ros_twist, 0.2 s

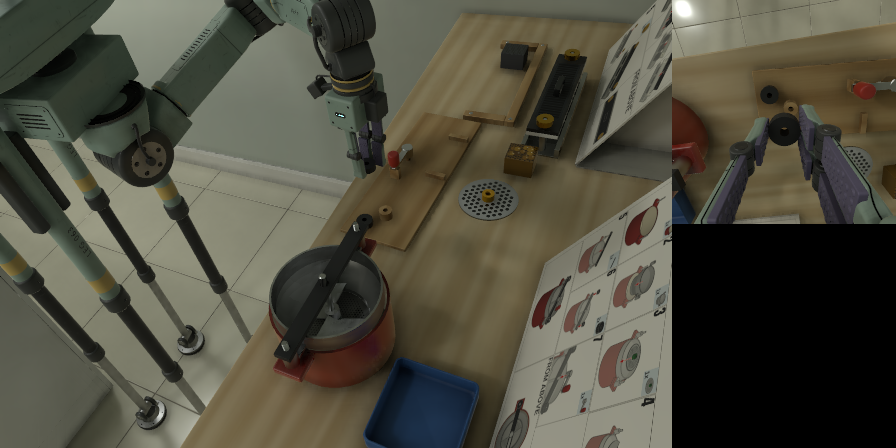R 654 50 145, 0 0 -100, 30 95 0, 28. Base. Camera 912 -608 728, -32 62 -71, 94 30 -16

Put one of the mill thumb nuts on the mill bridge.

twist: {linear: {x: 0.039, y: -0.141, z: 0.106}, angular: {x: 0.01, y: 0.01, z: 0.70}}
gripper: {position: 0.000}
cmd_vel: {linear: {x: 0.000, y: 0.000}, angular: {z: 0.00}}
